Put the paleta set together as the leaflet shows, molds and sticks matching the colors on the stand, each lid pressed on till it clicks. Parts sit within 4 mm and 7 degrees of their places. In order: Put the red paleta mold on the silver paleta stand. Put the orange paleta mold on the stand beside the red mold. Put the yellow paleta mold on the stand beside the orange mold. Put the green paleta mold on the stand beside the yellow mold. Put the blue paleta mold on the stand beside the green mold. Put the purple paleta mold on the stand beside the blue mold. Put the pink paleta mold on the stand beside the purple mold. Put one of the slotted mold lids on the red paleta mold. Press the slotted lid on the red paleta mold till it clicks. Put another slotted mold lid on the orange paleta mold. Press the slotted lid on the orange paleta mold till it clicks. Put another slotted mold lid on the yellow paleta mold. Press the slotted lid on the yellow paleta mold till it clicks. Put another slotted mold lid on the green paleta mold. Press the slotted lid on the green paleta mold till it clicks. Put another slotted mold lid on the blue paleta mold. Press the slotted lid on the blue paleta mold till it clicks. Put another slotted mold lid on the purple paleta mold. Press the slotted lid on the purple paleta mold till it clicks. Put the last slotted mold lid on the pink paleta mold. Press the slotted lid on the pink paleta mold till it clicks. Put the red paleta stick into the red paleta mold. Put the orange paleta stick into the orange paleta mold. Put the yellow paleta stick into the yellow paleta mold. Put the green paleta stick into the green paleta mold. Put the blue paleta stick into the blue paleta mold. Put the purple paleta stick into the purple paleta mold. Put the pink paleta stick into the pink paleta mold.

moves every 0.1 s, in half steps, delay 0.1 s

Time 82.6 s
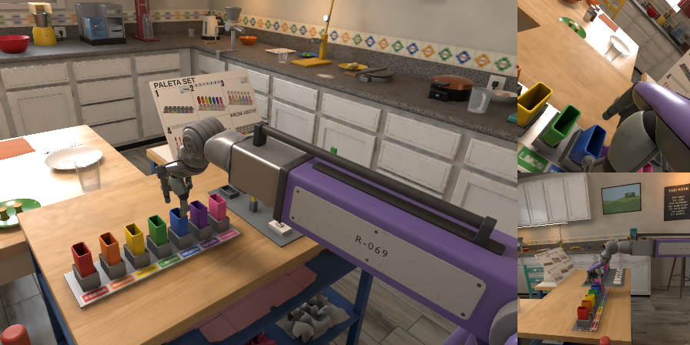C529 R454622430500600500436499577033t515511622i515583623m507536586r491532578l482532570e496574396

B499520500
hold
hold
hold
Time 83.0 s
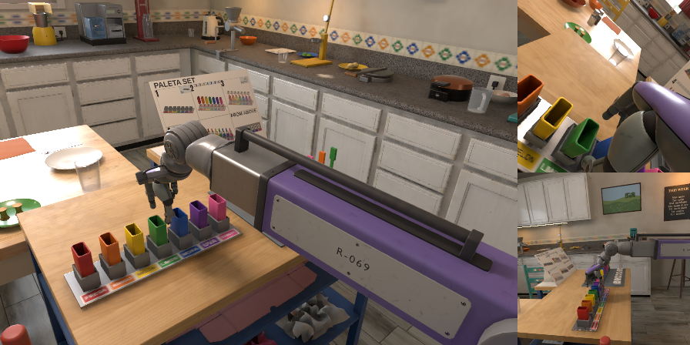C529 R449622426500600500436499577033t515511622i515583623m507536586r491532578l482532570e489574390

hold
hold
hold
hold
R531498511t500498500i500503500
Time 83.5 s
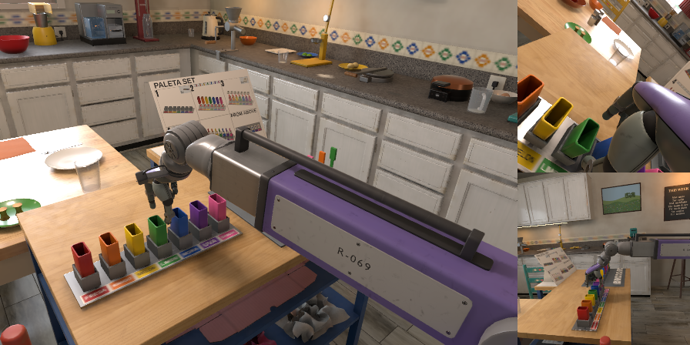C529 R449622425500600500436499577033t515511622i515583623m507536586r491532578l482532570e489574390

R564498521t500494500i500506499
R596498533
R609498539
R616498542
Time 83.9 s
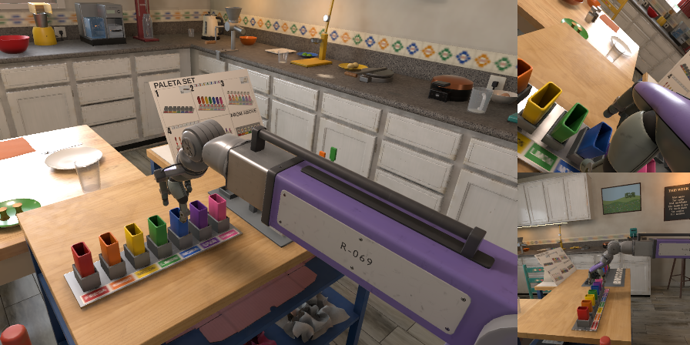C529 R458622429499600500436499577040t515507622i515588622m507536586r491532578l482532570e497574392

R617498540
R616498542499498498500
R616498542
R616500542
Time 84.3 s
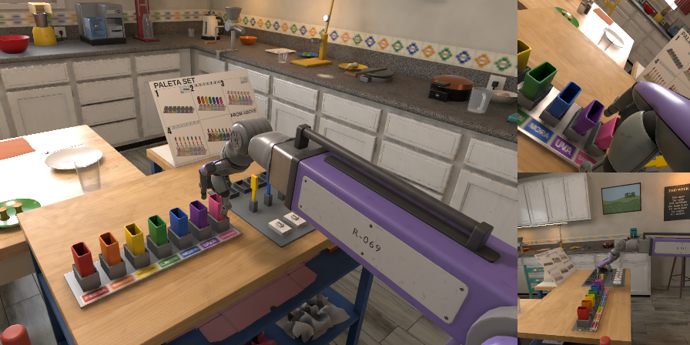C529 R480622437499600500436499577042t515505622i515589622m507536586r491532578l482532570e516574397

R614506540
R614516540
R612528539
R602546536
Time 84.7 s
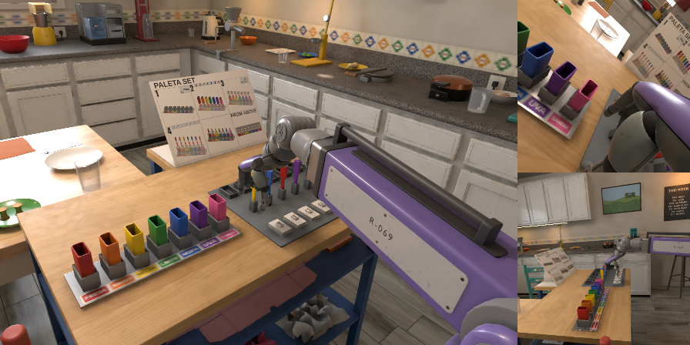C529 R502623445499600500435500576042t515505622i515589622m507536586r491532578l482532570e534575403

R586562530
R559568521
R531562511
R512538504
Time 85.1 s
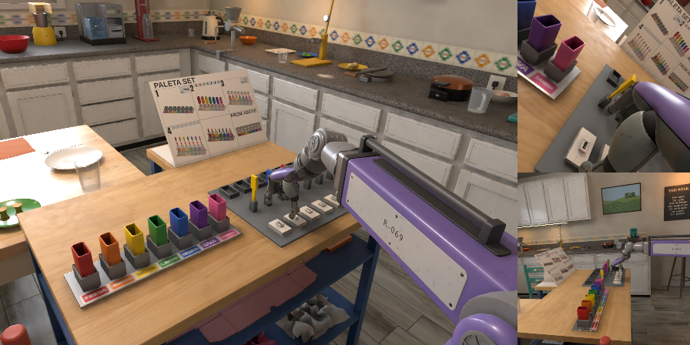C529 R519634451499600500435500576042t515505622i515589622m507536586r491532578l482532570e547584408

R504516499
hold
hold
hold
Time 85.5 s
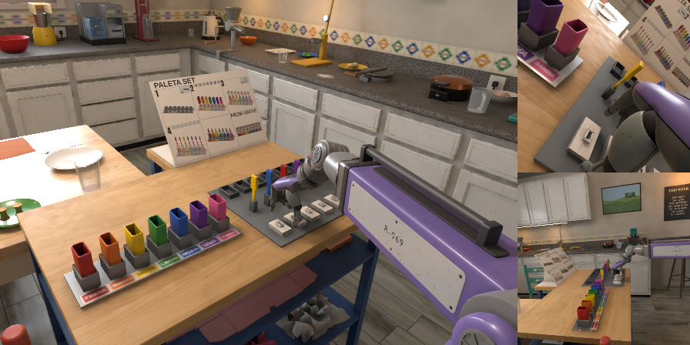C529 R520639451500600500436500576042t515505622i515589622m507536586r491532578l482532570e548588409

hold
hold
R499498498500498500500
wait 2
R500500500
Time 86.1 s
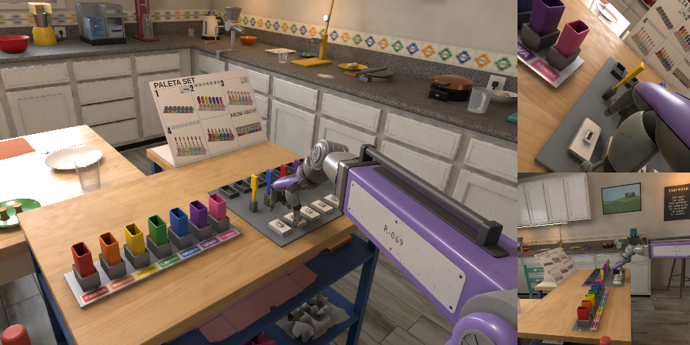C529 R520639451500600500435500576042t515505622i515589622m507536586r491532578l482532570e548588409

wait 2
R496514501500502500500
R492532503t500502500i500498500
R492542503t500505500i500495501
R498538501i500494501
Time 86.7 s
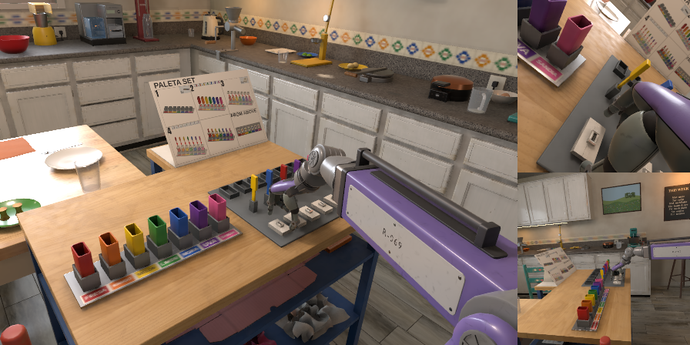C529 R519643451500600500436500576040t515506622i515588622m507536586r491532578l482532570e547590409

R499524498i500492501
hold
Rt500501500i500498500
hold
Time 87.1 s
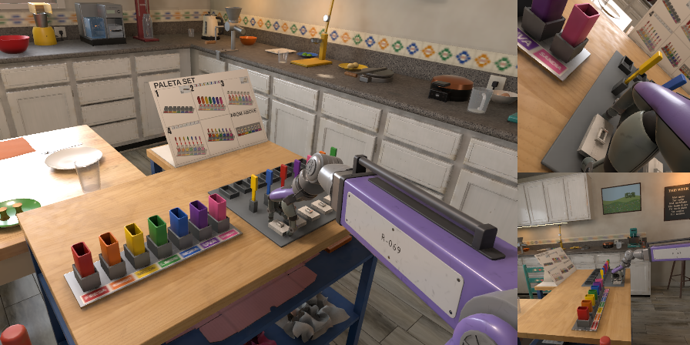C529 R518647451500600500436500576033t514510622i515580623m507536586r491532578l482532570e547594409

Rt501503500
Rt501505500
Rt501505500i500504500
Rt500502500
Rt501509499i501495500m500500499r500499498
Rt501517498i501484500m500498496r500499496l501499497
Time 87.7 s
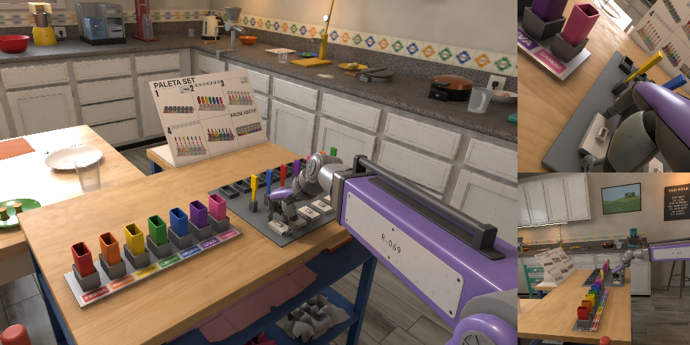C529 R518647451500600499436501576031t515513622i515582623m507536586r491531578l482532570e547594409

Rt502523496i502478499m500498496l502499496
Rm500498496r500499496
Rm500498496r500499496l502499496
Ri501483498m500499496r500499496l501499496
